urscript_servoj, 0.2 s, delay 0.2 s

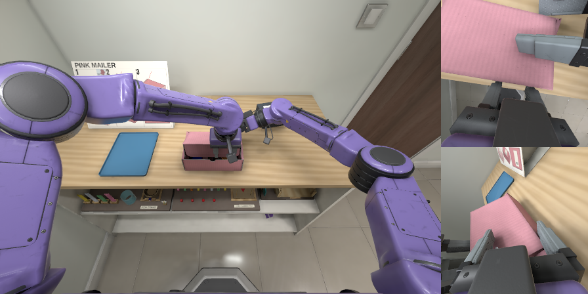R joints 83 27 82 56 -8 -68 -31, 638 -34 107, 0 87 -50, 79 -31 -53, 93. L joints 125 2 49 88 -40 -65 84, 519 -16 118, 17 0 -99, -1 -100 0, 50. Torso joints 708. Base. Head 0 50. Camera 126 0 619, 64 0 -77, 0 -100 0
servoj([1.4411, 0.4629, 1.4354, 0.9698, -0.1350, -1.1883, -0.5336]) # right
rq_move(3) # right
servoj([2.1771, 0.0419, 0.8630, 1.5410, -0.6974, -1.1381, 1.4613]) # left
rq_move(120) # left
set_torso([0.708])
set_base([0.000, 0.000, 0.0000])
set_head([-0.0015, 0.8735])

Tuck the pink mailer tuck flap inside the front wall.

servoj([1.4203, 0.4726, 1.4550, 0.9981, -0.1714, -1.1688, -0.6764]) # right
servoj([2.1737, 0.0319, 0.8415, 1.5777, -0.7297, -1.0870, 1.4818]) # left
set_base([0.000, 0.000, -0.0001])
